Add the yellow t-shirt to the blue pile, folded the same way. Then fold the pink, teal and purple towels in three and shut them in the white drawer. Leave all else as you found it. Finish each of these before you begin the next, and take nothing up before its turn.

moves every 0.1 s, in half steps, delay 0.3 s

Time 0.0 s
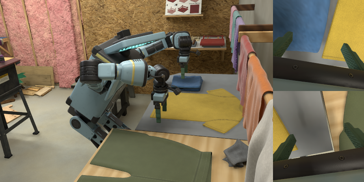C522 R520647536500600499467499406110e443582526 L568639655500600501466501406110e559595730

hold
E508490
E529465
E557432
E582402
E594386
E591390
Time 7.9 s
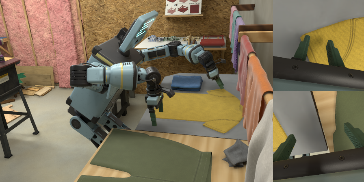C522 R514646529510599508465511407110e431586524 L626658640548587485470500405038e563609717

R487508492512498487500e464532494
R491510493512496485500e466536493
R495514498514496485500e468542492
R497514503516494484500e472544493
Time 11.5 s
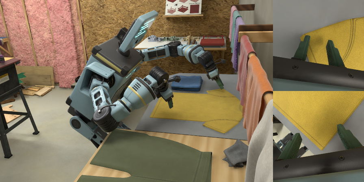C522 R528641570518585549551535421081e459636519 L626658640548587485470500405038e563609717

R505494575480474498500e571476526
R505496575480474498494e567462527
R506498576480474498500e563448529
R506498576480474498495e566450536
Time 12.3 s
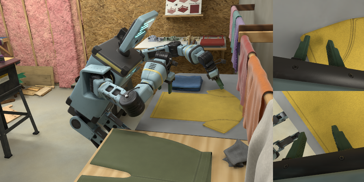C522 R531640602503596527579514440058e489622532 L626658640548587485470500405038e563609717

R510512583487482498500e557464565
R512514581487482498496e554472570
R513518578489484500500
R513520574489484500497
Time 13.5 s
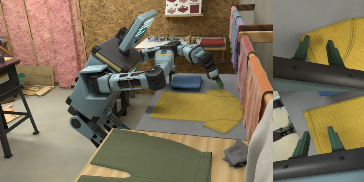C522 R538651644500600500595500470040e517611572 L626658640548587485470500405038e563608716

R503524509500500500497
hold
hold
hold
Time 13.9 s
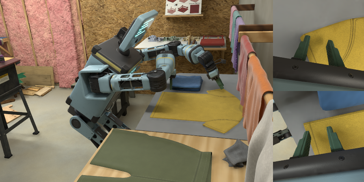C522 R540658648500600500595500470037e519615575 L626658640548587485470500405038e563608716

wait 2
R500506500 L500506500
R500514500 L502514499
R500522500 L504522499
R500522500 L504522499
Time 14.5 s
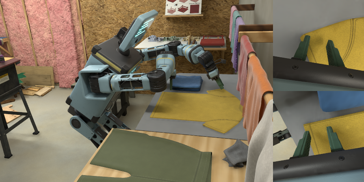C522 R540659648500600501595500470037e519616575 L626658640548587485470500405038e563608716

R500516500 L502516499
R500510500 L502510499
R500508500 L504506499
R500506500 L504506499
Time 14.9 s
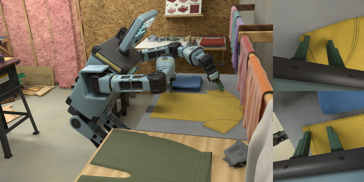C522 R540663648500600500595500470037e519618575 L627662640548587485470500405038e564611716

R500506500 L504506499
R500506500
R500506500 L503506501
hold
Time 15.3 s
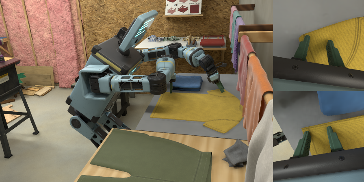C522 R540664648500600501595500470037e519619575 L627663640548586485470500405038e564612715

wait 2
R500506500500500500495 L502506499500500500494
R502506499
R504506499500500500490 L501508497501500502490
R506506498 L501508496501500502495
R506506498500500500497 L501508496500500500497
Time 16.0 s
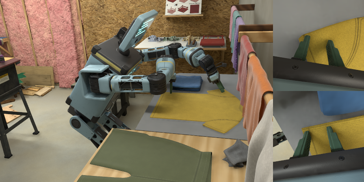C522 R540664648500600501595500470033e519619575 L627663639548586485470500405032e564612715

R506506498 L501508496
R506506498500500500495 L499508496501500502495
R508506497 L498508494
R508506497500500500495 L500508494501500502495
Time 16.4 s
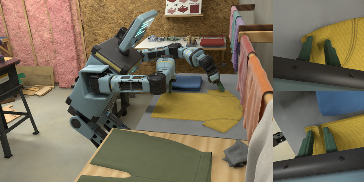C522 R541664648500600501595500470024e519619575 L627663639548586485470500405023e564612715

R508506497 L500510494
R506506498500500500496 L501508496500500500496
R506506498 L498508494
R505506496498500501497 L499510496500500500497
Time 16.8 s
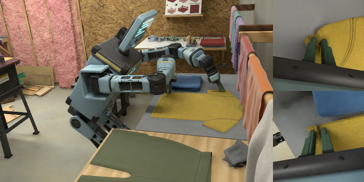C522 R542664648500600501595500470014e519619575 L627663638548587485470500405013e564612713

R507506495 L500510494
R506506498 L501510496
R506506498 L500510494
R506506498 L498510494
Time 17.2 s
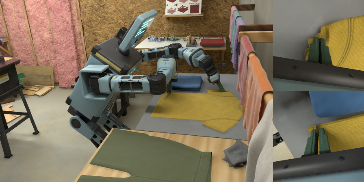C522 R543664647500600500595500470006e519619575 L627663637549586485470500405003e564612713

R506506498
hold
hold
hold
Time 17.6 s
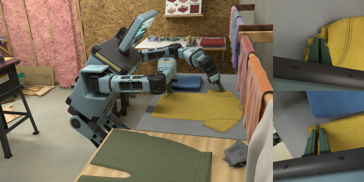C522 R543664647500600500595500470006e519619575 L627663636549586485470500405003e564612712

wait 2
R501500497502500499500 L501502496
R501494497504500499500 L500492494
R501488497506500498500 L497480491501500502500
R499484498508500497500 L496472489
R499480496508500497500 L495468487
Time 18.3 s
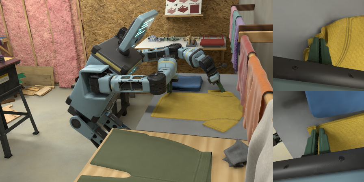C522 R544664647500600502595500470006e518619574 L627663635548586485470500405003e564612712

R498480494508500497500 L497468484
R498480494508502497500 L496466482500502500500
R497480492508500497500 L493466479
R497478492509500497500 L492464477
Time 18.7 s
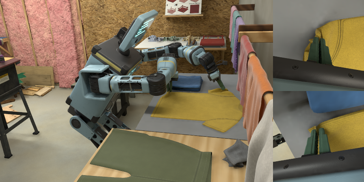C522 R543660646502600507595500470006e517618571 L626656632548587485470500405003e563609709

R497478491511500496500 L493466475
R496480489509500497500 L492468471501502497500
R497480486509500497500 L491470469
R495482485512500498500 L491470467499502498500
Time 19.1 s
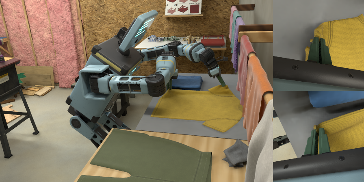C522 R543655644505599514595500469006e515618566 L624649627548587484469500405003e562606704

R494484483512500498500 L490472465
R493486481509500497500 L487478464499502498500
R493486481509500497500 L487480464499504498500
R493490481510500499500 L490484465
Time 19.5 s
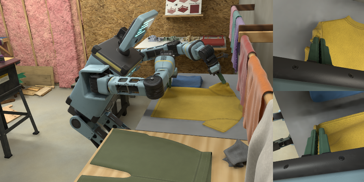C522 R542651641507597522595500469006e512619560 L622642621549586484468500405003e560603697

R496492482510500499500 L491488467500502500500
R496494482509500497500 L491492467499502498500
R495496485508500497500 L491492469499504498500
R495496487508500497500 L491494474e488494477
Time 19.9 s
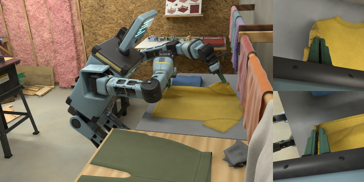C522 R540648636510595530595500469006e509621554 L619639612549586483466501406003e557602690

R496496489506500498500 L493498479e488492479
L496500489
L499498496
hold
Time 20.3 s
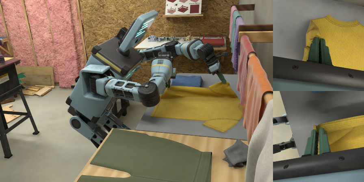C522 R539648634511593534595500469006e506624549 L618638607549585482464501407003e555601685

hold
hold
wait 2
R499500498 L499500498
hold
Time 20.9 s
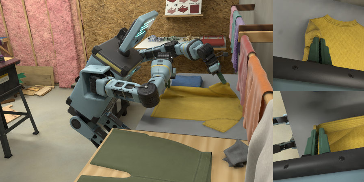C522 R539648634511593534595500469006e506623549 L618638607549585482464501407003e555601684

hold
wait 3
R498500494504498499500 L497498491499504498500
R497498491506498498500 L493496481497508497500
R495496487508500497500 L491496474496512495500
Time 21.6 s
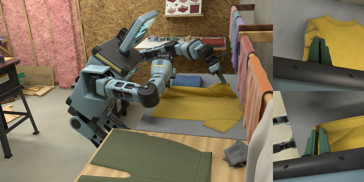C522 R539648633511593534595500469006e505624549 L617638606549585482464501407003e555601684

R495496487508500499500 L491496474498514494500
R495498485508500499500 L490498472498514494500
R494500483509498497500e476510475 L491502467496514495500
R494504483509498497500e473512471 L490508465496514495500
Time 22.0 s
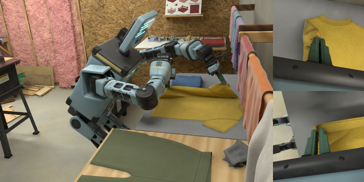C522 R538647631512591539595500470006e502626545 L616637602550583476457500410003e554602683

R493508481510500499500 L487514464496514495500
R494512483512500498500 L487520464498516494500
R494512483511500496500 L490524465499516496500
R496512482511500496500 L491526467497512497500
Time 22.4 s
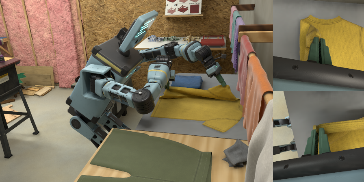C522 R537648627514588546595500470006e497629539 L613639593550580468446500416003e554603681

R496514482509500497500 L489528470497508497500
R495516485509500497500 L490528472499506498500
R495516487509500497500 L493530473499506498500
R495518487510500499500 L494530477
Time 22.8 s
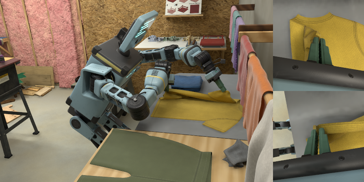C522 R536651623516584552595500470006e490634534 L611644587549579463440500420003e553608678

R496518489510500499500 L493532479499504498500
R497518491509500497500 L493532481
R499516490508500497500 L495530485
R497516492508500497500 L495528487
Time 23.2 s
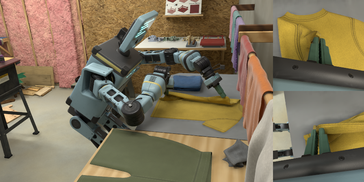C522 R535654621518579558595500470006e484639531 L609651582549578461437500422003e551612674

R498514494506500498500 L497526491
R499514496506500498500 L497524491
R499512496 L500520494
R499508498502500499500 L501512496
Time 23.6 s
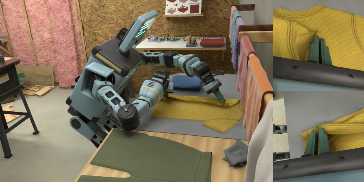C522 R535658619520575563595500470006e479643529 L608657579549578460437500422003e550615671

R500502500
hold
hold
R503490508504500499500 L501496504e502488506
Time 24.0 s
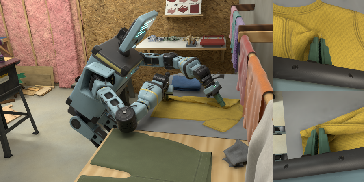C522 R534660618520574564595500470006e477644528 L608659578549578460437500422003e549617670

R503482516508500499500 L502490506
R505476521510500499500 L503488509
R507474525511500496500 L501490510
R508476529513500495500 L502490512
R508482533513500495500 L502492512
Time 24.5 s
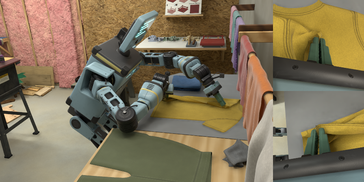C522 R535657621520572567595500470006e478644529 L608658579549578460437500422003e550615671

R508488535513500495500 L505496513
R508492535514500497500 L505500515
R508496535514500497500e510512511 L505502513
R508496533513500495500 L505504513
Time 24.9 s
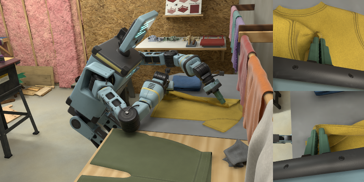C522 R537652627523565573595500470006e481646531 L609656581549578461437500422003e552614675

R506498530511500496500 L503506509
R504498524508500497500 L503506509
R503498514504500499500
hold
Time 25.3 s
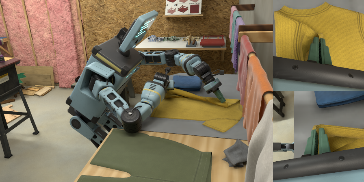C522 R539651635525556579595500470006e484649534 L610657584549578461437500422003e554614678

hold
hold
hold
hold
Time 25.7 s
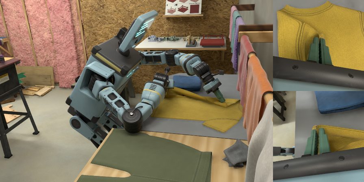C522 R539651637525555580595500470006e484650535 L610657586549578460437500422003e554614678

R501504497 L502502495
L504504494
R501504497
R501504497 L502502495
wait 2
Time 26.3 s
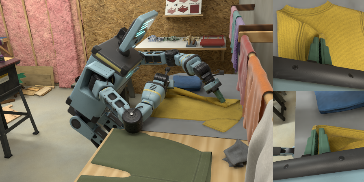C522 R539651637525555580595500470006e484650535 L610658585549578460437500422003e554614678

hold
Re499482492
Re498458482
R504496492e496438476
Re497436480
Re495440480
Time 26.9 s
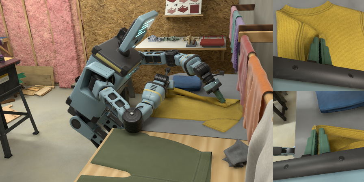C522 R539652637525554580595501470006e484646533 L611658585549578461437500422003e554614678

Re497444486
Re499444490
Re500444494
Re498444494
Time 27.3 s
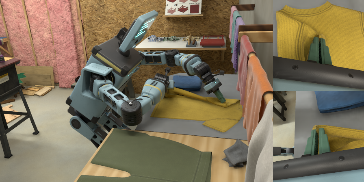C522 R539652637525554580595500470006e484634530 L610658585549578461437500422003e554614678

R501502497e500452500
Re500472500
hold
hold
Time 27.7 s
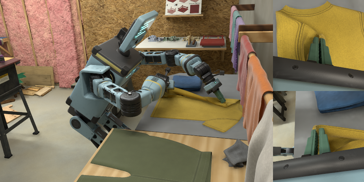C522 R539651637525554580595500470006e484622529 L610657585549578461437500422003e554614678

hold
hold
R499502504492500503500
R503504508485500505500
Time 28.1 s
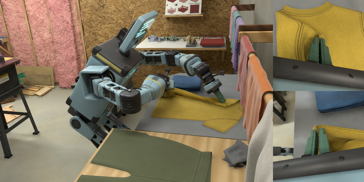C522 R539651637525554580595500470006e484621528 L610658585549578461437500422003e554614678

R504506511479500505500
R504508511475500507500
R504508511473500507500
R506508511471500508500
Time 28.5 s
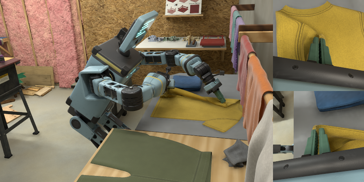C522 R540652638523562575595500470006e488616531 L610658585549578461437500422003e554614678

R506510511469500509500
R506510511467500509500
R505510513467500509500e540452558
R505512513467500509500e537450561
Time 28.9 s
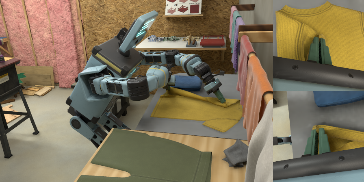C522 R541654641518580557595500470006e496607540 L610658585549578461437500422003e554614678

R506514511468500511500
R507516508470500511500
R505518509473500507500
R505518509475500507500
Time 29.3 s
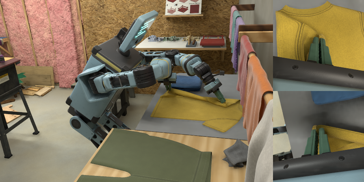C522 R542657643512591539595500470006e504598552 L610658585549578461437500422003e554614678

R505516507477500506500
R504514505480500505500
hold
hold
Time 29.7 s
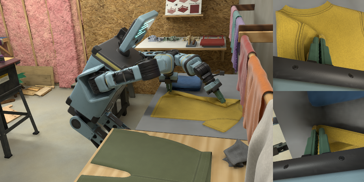C522 R544661645506598519595500470006e509594564 L610658585549578461437500422003e554614678

R500500500
hold
hold
hold
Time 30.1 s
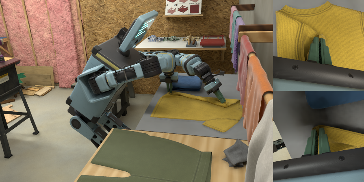C522 R544661645506598516595499470006e511594567 L610658585549578461437500422003e554614678

hold
R499500503
hold
hold
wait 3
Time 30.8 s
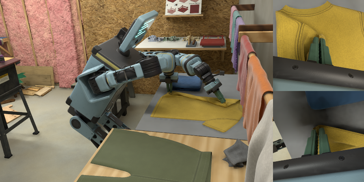C522 R544661646506598517595500470006e511594567 L610658585549578461437500422003e554614678

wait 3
R500500500
R502500499501500502504
hold
R500500500500500500507
R500500500
R502500499500500500507
hold
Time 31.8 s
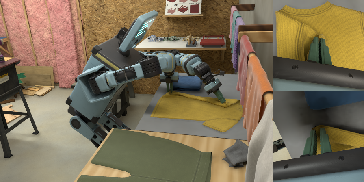C522 R544661645505598517595500470016e511594567 L610658585549578461437500422003e554614678

R500498500498500501507
R500498500498502501500
R499496498500506500500
R501494496499518503500
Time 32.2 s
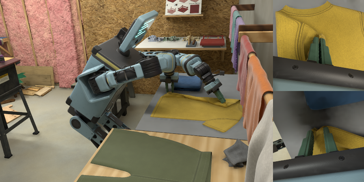C522 R544661645505599516595500470030e511594567 L610658585549578461437500422003e554614678

R501488496497528503500e495478510
R499484498494530502500e492468513
R497478499494532502500
R497474497496532501500
